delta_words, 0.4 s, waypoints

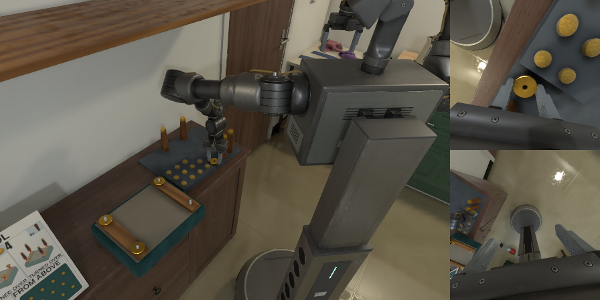R 450 389 1104, 0 100 0, 99 0 13, 110. L 7 944 1060, 0 100 0, -94 0 34, 42. Base. Camera 970, 4 64 77, 100 -6 0

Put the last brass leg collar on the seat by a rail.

R right 0 L left 12 up 48 near 8 ccw 1 close 10 B500500500
